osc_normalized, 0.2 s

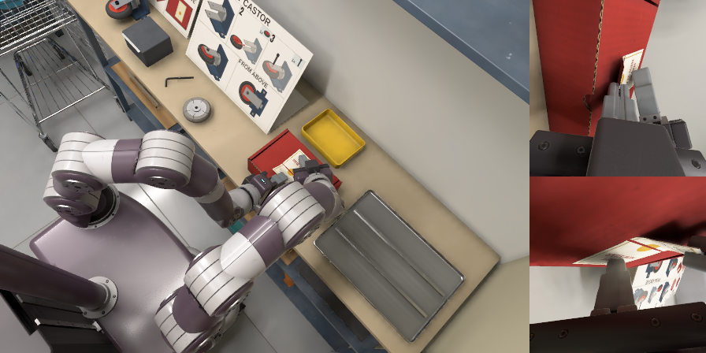R 549 -71 98, 46 67 -59, -83 56 0, 0. L 466 -66 97, 88 -5 -47, 47 -3 88, 0. Base. Camera 104 -296 1073, 31 25 -92, 71 -71 5

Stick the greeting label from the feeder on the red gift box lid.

[-0.065, 0.002, 0.005, 0.000, 0.000, 0.000, 1.00, 0.000, 0.000, 0.000, 0.000, 0.000, 0.000, 1.00, 0.000, 0.000, 0.000]
